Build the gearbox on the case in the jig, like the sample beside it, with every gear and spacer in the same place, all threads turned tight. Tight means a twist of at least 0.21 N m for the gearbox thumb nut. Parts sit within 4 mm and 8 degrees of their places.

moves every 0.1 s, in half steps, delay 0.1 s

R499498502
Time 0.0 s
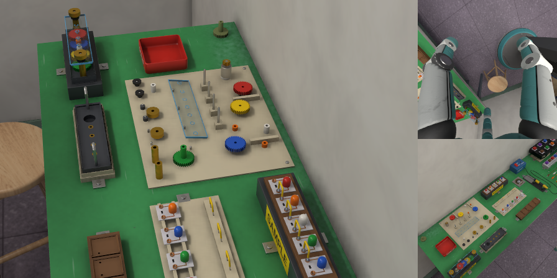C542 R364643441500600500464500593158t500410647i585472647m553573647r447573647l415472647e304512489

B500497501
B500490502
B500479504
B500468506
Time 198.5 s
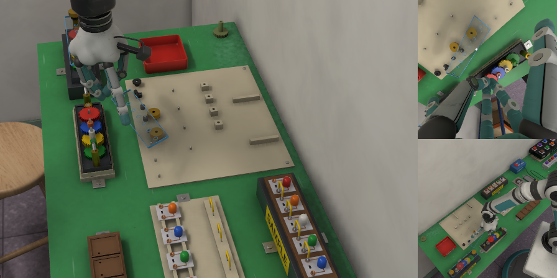C542 R456696507500600500402500482000t500496646i607465634m506505649r494506648l393465634e403559462

R509486502500494500500t500469502i506498495m515524498r488520500l495498496
R519494505501488498500t500475501r489517500
R531512510500482497500t500484500r491513500
R540528514501478496500
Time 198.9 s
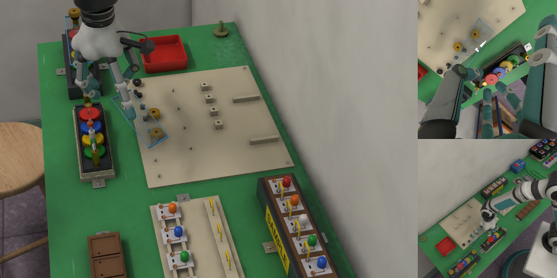C542 R458694508500600500403500478042t500470647i612464630m517523647r484522647l388464630e404559462

R544544515502474494500
R543550514502472491500
R537548512502476488500l498500498
R528542510503482487500
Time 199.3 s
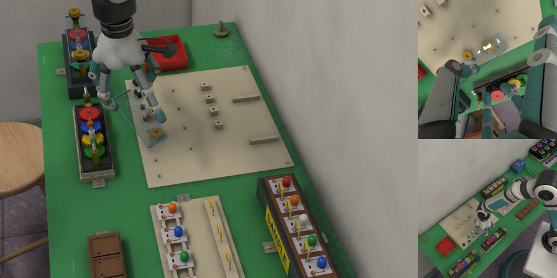C542 R467703512504600501409504460056t500464647i612464630m521529647r479529646l389464630e413564469

R516532505503490487500
R507524501503494487500l497499497
R500514497504498488500
R497506497503500490500l497499497
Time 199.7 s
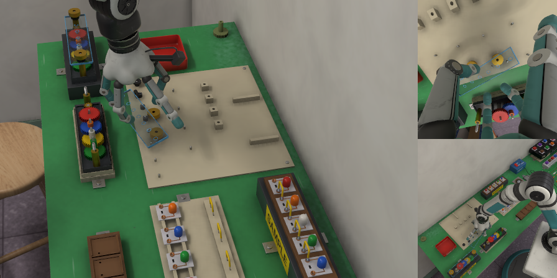C542 R472711514513599503414513451056t500464647i612464630m521529647r479529646l389464631e417567473

R498502499502500494500l498499498
R500500497503500497500
hold
Rl500500499
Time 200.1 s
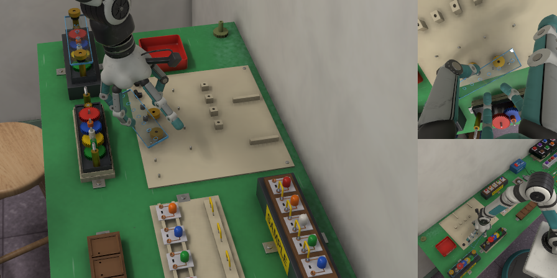C542 R472712514518598505414518452056t500464647i612464630m521529647r479529646l387464629e416567473

hold
R498498499
Rl498499498
Rl498499498
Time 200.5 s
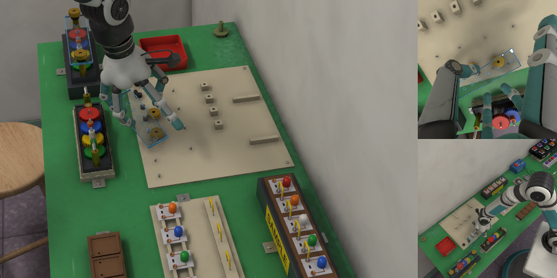C542 R472712514518598505414518452056t500464647i612464630m521529647r479529646l390464632e416567473

hold
Rl496499496
R500500497t500498500m501501500r499502500
R500504497500500497500m502502500r498502500
R500508497501500496500t500498500
R498518499501500496500r499501500
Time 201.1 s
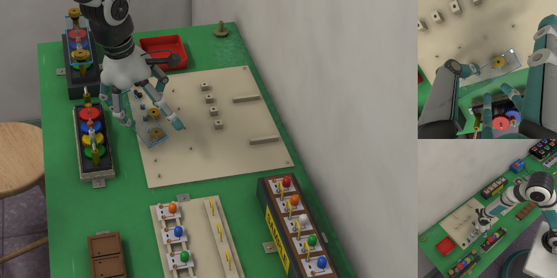C542 R472713514519598505415519452060t500462647i612464630m522531647r478531646l389464631e417567473

R498524499
R500528497501500498500
R500526497
R500518497
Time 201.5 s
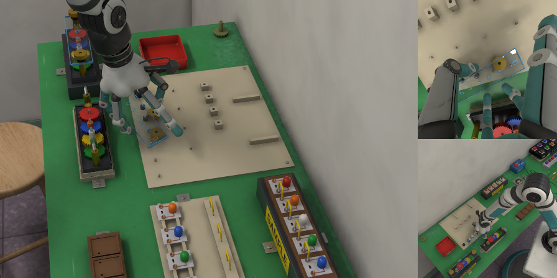C542 R472718514521598506415521452062t500461647i612464630m523531647r477531647l389464631e419569476

R500510497
R500504497
hold
hold
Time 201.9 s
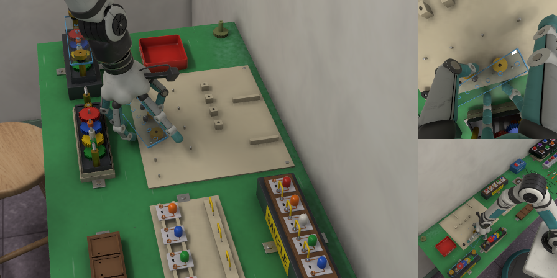C542 R472721514521598506415521452062t500461647i612464630m523531647r477531647l389464631e421571477

Rm499499500l498499498
Rt500504500m497496500r502497500
Rt500505500m496495500r503496500
Rt500505500m496495500
Rt500505500m496495500r503496500
Rt500500499m500499499r503496500
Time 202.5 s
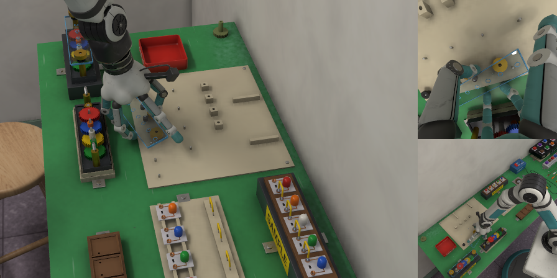C542 R472721514521598506415521452053t500465647i612464630m520528647r479528647l389464631e421571477

Rt500502499m499497499r501500500
Rt500505498i499500500m497495498r501498499l500500499
Ri497501502r501499499l502501502
Ri497501503m497496499r501498499l503501502
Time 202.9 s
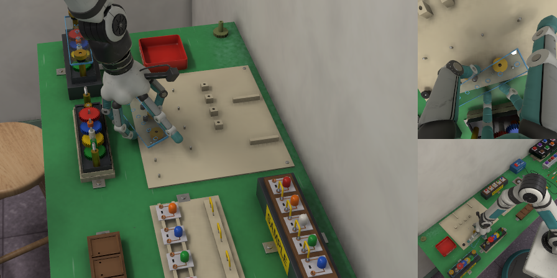C542 R472721514521598506415521452051t500466647i610464632m519527647r481527647l390464632e421571477

Rm498496499l502501501
Ri500500499l501500501
Rl505502504
hold
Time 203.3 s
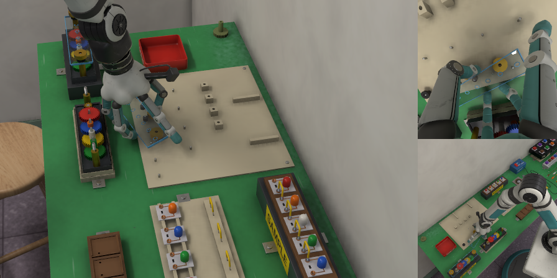C542 R472721514521598506415521452051t500466647i606465635m519527647r481527647l392465634e421571477

R498494499l502501502
R498490499i503499497l502500501
R498486496
R497484495r500497499l500500499
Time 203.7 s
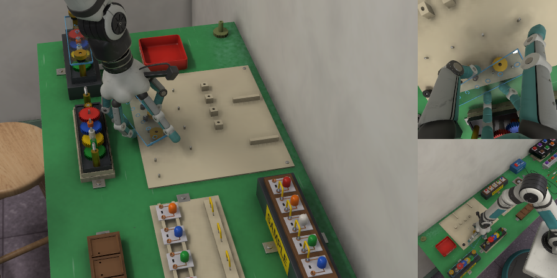C542 R472720514521598506415521452051t500466647i602467638m519527647r481527647l397466637e420570477

R498484496m499496498l501501500
R497486497
hold
R500496497
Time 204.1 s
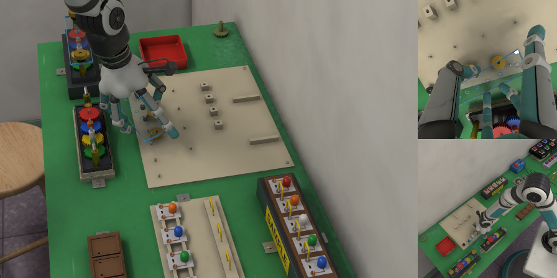C542 R471717513521598506415521452051t500466647i602467638m519527647r480527646l399467638e418569475

hold
hold
hold
hold
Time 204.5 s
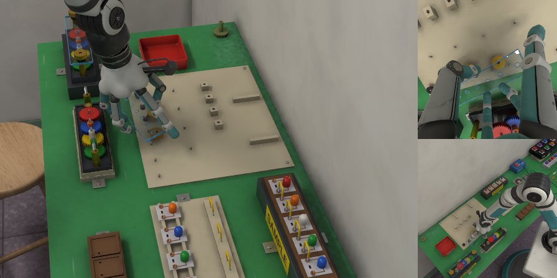C542 R471717513521598506415521452051t500466647i602467638m519527646r480527646l399467638e418569475

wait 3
R500496497
R500490497499500502500
R500484497501500506500
R500472497500500510500
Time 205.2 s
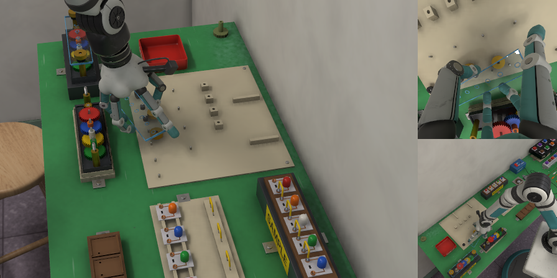C542 R471716513520598506415521452051t500466647i602467638m519527646r480527646l399467638e418568475

R497460495499502514500m500496500
R481452485501506518500
R469448472501510518500
R458452463502514517500
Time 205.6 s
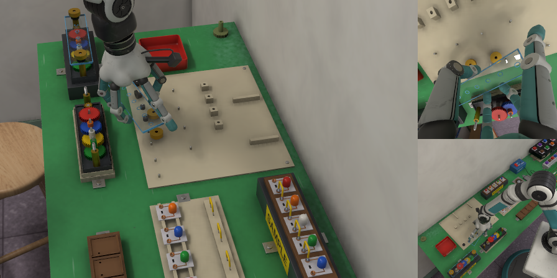C542 R470709512511599505412512454051t500466647i602467638m519527647r480527646l399467638e415565470

R450458460502518517500
R447466457500520513500
R448472456501518508500
R450480460501516506500
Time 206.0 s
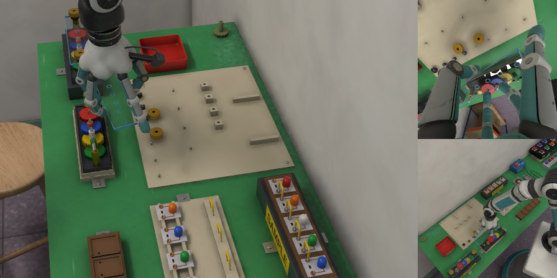C542 R458699503500600505406501467051t500466647i602467638m519527647r480527646l399467638e403558459

R456486465500514503500
R469496475500510500500
R481504482500508500500
R492506491
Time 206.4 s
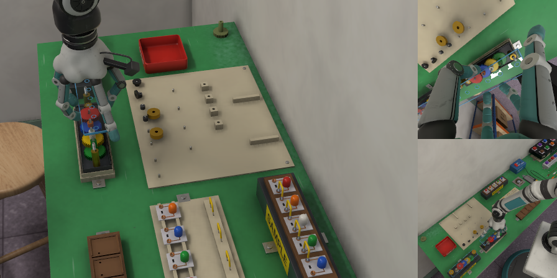C542 R450697497499600506403500475051t500466647i602467638m519527647r480527646l399467638e398556455

R498506496
hold
hold
hold
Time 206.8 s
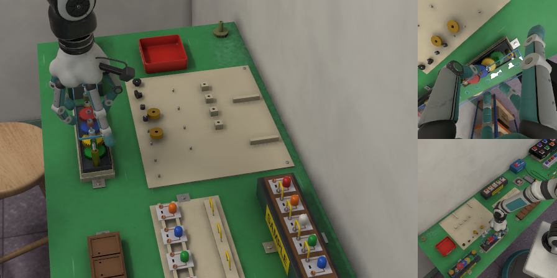C542 R449698496499600506403500477051t500466647i602467638m519527647r480527646l399467638e398556455

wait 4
R498502499497500500500
R500506500t500504499m498496498r501498499
R503514500497500500500
R501518498496500502500
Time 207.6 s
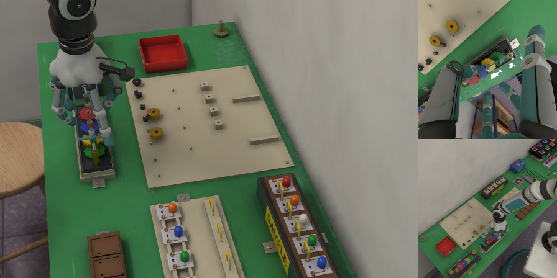C542 R449700496499600504403500477051t500466647i602467638m519526647r480527646l399467638e400557457

R500518497
R500516497
R500512497
R498508499
